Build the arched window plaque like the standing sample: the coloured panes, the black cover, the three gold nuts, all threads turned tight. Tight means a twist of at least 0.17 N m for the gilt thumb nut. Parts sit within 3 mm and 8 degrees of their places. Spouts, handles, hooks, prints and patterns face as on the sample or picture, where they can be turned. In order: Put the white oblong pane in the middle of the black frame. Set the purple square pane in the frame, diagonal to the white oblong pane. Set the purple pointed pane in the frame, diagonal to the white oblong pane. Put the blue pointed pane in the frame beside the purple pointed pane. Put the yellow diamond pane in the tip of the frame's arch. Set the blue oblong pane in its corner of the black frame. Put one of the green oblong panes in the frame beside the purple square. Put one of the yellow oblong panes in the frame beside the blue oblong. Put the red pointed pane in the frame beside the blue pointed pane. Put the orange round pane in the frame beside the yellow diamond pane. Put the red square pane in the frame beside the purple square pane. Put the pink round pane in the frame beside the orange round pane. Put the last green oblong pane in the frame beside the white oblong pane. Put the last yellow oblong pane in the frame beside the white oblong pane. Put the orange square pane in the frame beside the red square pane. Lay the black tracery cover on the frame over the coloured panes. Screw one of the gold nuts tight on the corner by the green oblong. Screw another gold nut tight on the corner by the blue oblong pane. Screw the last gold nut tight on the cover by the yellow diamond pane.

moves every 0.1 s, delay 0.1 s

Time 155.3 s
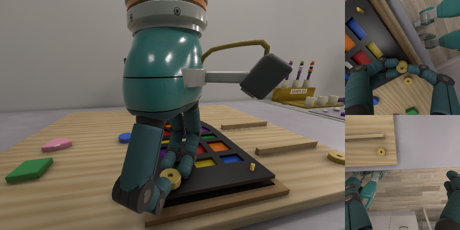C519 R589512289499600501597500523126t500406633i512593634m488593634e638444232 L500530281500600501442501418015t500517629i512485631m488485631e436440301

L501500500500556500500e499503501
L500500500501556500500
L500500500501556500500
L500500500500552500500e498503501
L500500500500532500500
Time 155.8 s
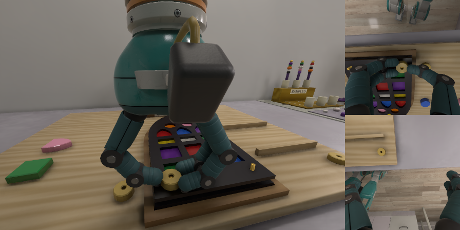C519 R589512289499600501597500523126t500406633i512593634m488593634e638444232 L500530281501600500400501506015t500517629i512485631m488485631e435442302

L500499500500512500500
hold
hold
L500500500500498500500t500496499i500504498m500504498
L500500500500495500500t500499499i500501499m500501499
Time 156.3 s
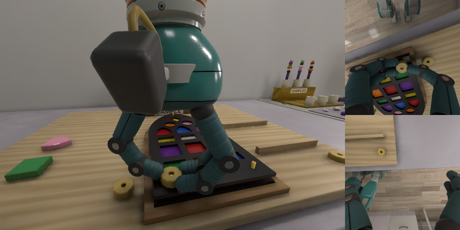C519 R589511289499600501597500523126t500406633i512593634m488593634e638444232 L500529282501600500401501516015t500517629i512485631m488485631e434442302

L500500500500492500500t500501500i500499500m500499500
L500500500500487500500t500502500i500498500m500498500
L500500500500476500500t500503500i500496500m500496500
L500500500500464500500t500503500e502497499
L500500500499454500500
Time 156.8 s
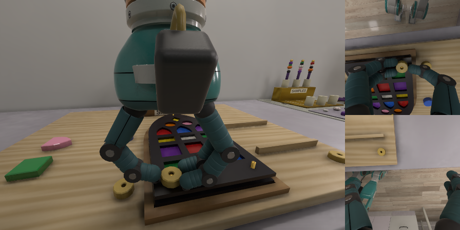C519 R589511289499600501597500523126t500406633i512593634m488593634e638444232 L500529282501600501404501471022t500520629i512481631m488481631e435442302

L500500500499448500500e503493498
L500501500499445500500
L500499500500445500500
L500500500499444500500e502497499
L500500500499445500500
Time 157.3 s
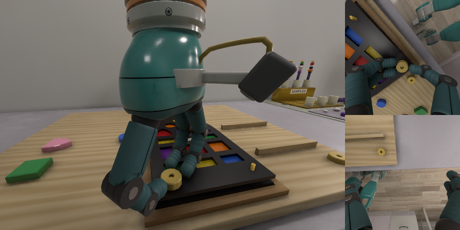C519 R589512289499600501597500523126t500406633i512593634m488593634e637444232 L500530281501600501466501406023t500521629i512481631m488481631e436440301

L500500500499445500500
L500500500499444500500e502495498
L500500500500444500500
L500500500500444500500
L500500500499445500500e503495498
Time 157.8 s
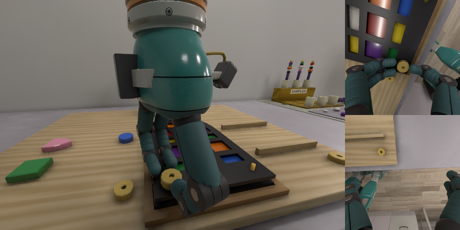C519 R589512289499600501597500523126t500406633i512593634m488593634e637444232 L500530281501600501563500423023t500521629i512481631m488481631e437438301

L500500500499444500500
L500500500499444500500
L500500500500445500500e503494498
L500500500500445500500
L500500500499444500500e503492497
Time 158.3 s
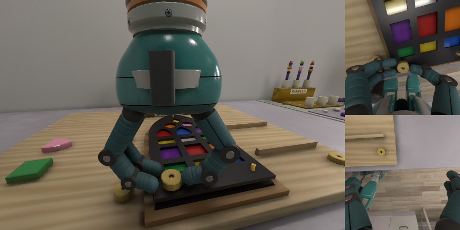C519 R589512289499600501597500523126t500406633i512593634m488593634e637444232 L500530281501600501599499515023t500521629i512481631m488481631e438435300

L500500500499444500500
L500500500500445500500
L500500500499445500500
L500500500499444500500e504493497
L500500500499444500500
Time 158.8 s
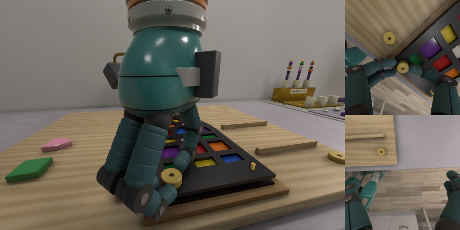C519 R589512289499600501597500523126t500406633i512593634m488593634e638444232 L500530281501600501527499596023t500521629i512481631m488481631e440431298

L500500500500445500500
L500500500500445500500e504493497
L500500500499444500500
L500500500499444500500e505492496
L500500500499448500500
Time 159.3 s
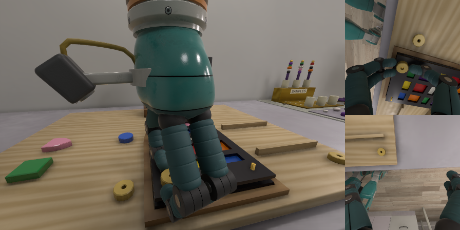C519 R589512289499600501597500523126t500406633i512593634m488593634e638444232 L500530281500600500438500579023t500521629i512481631m488481631e442428297

L500500500500468500500
L500500500500488500500
L500500500
hold
L500500500500501500500t500494500i500505500m500505500
L500500500500502500500
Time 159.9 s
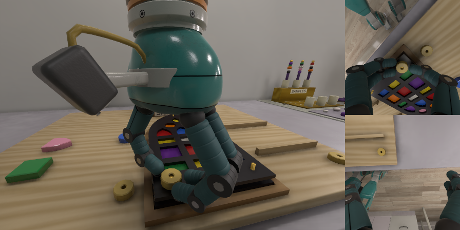C519 R589512289499600501597500523126t500406633i512593634m488593634e637444232 L500530281501600501418500558023t500521629i512481631m488481631e443426296

L501500500500504500500t500494500i500505500m500506500
L501500500500508500500t500501499i500501499m500501499
L501500500500513500500t500498498i500502498m500502498
L500500500500524500500t500495496i500504497m500503497e498501501
L500500500501536500500t500493497i500505498m500504498
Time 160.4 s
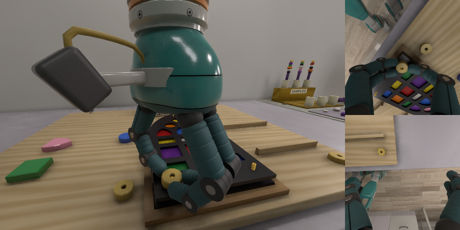C519 R589512289499600501597500523126t500406633i512593634m488593634e638444232 L500530281501600500429500570016t500518629i512484630m488485630e442427296

L500500500501546500500
L500500499500552500500i500505498m500505498
L500500499500555500500e496507503
L500500500501556500500
L500500500501556500500
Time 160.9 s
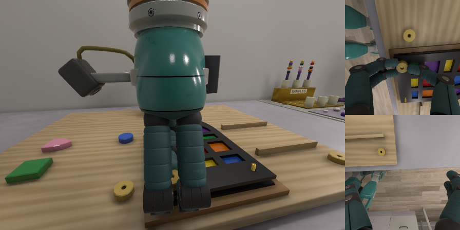C519 R589512289499600501597500523126t500406633i512593634m488593634e638444232 L501530281501600500512500599015t500517629i512485630m488485630e440431298

L500500500501555500500e498505502
L500500500501555500500
L500500500501556500500
L500500500500556500500e497505502
L500500500501556500500
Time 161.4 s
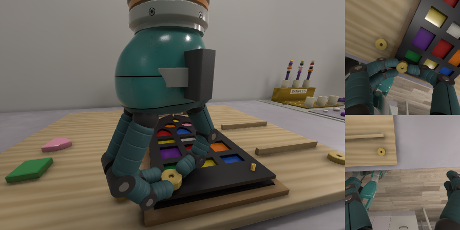C519 R589512289499600501597500523126t500406633i512593634m488593634e637444232 L501530281501600500595499530015t500517629i512485630m488485631e438435300

L500500500501556500500
L500500500501556500500e497506502
L500500500501556500500
L500500500501555500500e499504501
L500500500500555500500
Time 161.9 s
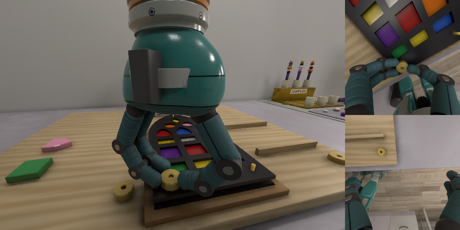C519 R589512289499600501597500523126t500406633i512593634m488593634e638444232 L501530281500600501581500441015t500517629i512485630m488485630e437437301

L500500501500556500500e497503501
L500499501500556500500
L500499500501556500500
L500500500501556500500e498502502
L500500500501555500500
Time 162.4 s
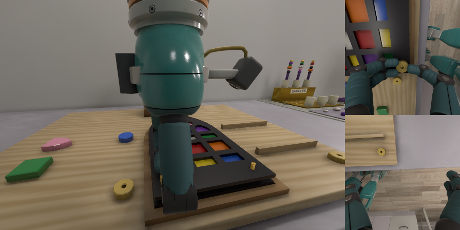C519 R589512289499600501597500523126t500406633i512593634m488593634e638444232 L500530281500600501480501402015t500517629i512485630m488485631e436440301

L500500500500556500500
L501500500500556500500e499503501
L500500501501556500500
L500500500501556500500
L500499500500555500500e498505501
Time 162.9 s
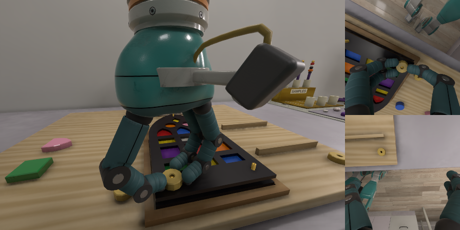C519 R589512289499600501597500523126t500406633i512593634m488593634e637444232 L500530281501600501405501468015t500517629i512485630m488485631e435442302

L500499500500552500500
L500500500501533500500
hold
hold
hold
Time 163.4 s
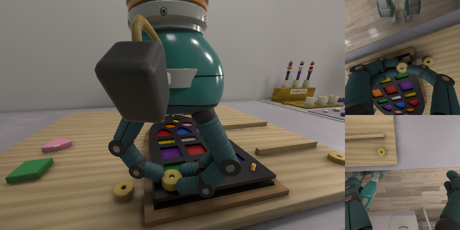C519 R589512289499600501597500523126t500406633i512593634m488593634e637444232 L500530281501600501401500517015t500517629i512485630m488485631e435443302

L500499500500499500500t500497499i500503499m500503499
L500499500500496500500t500501500i500501500m500501500
L500500500500492500500t500502500i500498500m500498500e501495499
L500500500499487500500t500503500i500497500m500497500
L500500500499476500500t500503500i500496500m500496500
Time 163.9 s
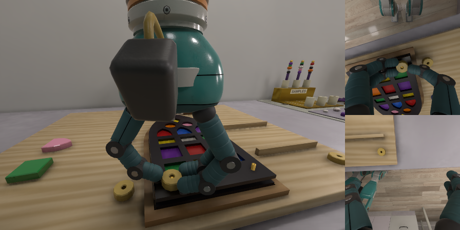C519 R589512289499600501597500523126t500406633i512593634m488593634e637444232 L500530281501600501400501505018t500519629i512484631m488484631e435442302

L500500500500464500500
L500500500500454500500t500501500e503497499
L500500500499448500500
L500500500499445500500e501496499
L500500500499445500500
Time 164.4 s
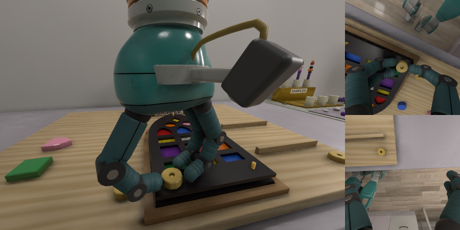C519 R589511289499600501597500523126t500406633i512593634m488593634e638444232 L500529281501600500438501422023t500521629i512481631m488481631e435441302

L500500500500445500500e502495499
L500500500500445500500
L500500500499445500500e502494498
L500500500499444500500
L500500500500444500500
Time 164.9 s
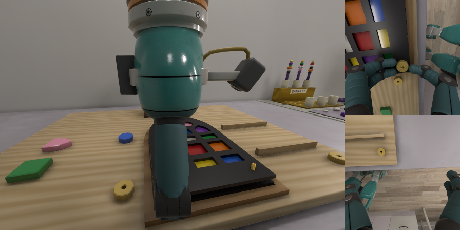C519 R589512289499600501597500523126t500406633i512593634m488593634e638444232 L500530281500600501536500407023t500521629i512481631m488481631e436439301

L500501500499444500500e501497499
L500500500499444500500
L500499500500445500500e502493498
L500499500500445500500
L500500500500445500500e503494498
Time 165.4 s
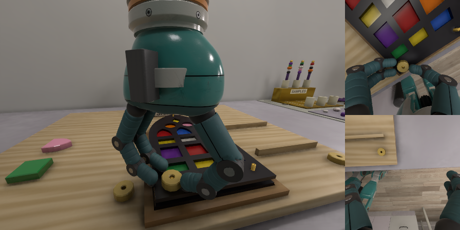C519 R589512289499600501597500523126t500406633i512593634m488593634e637444232 L500530281500600501599500483023t500521629i512481631m488481631e437436300

L500501500499444500500
L501500500499444500500e502493498
L500500500500445500500
L500500500500445500500
L500500500499444500500e503492497
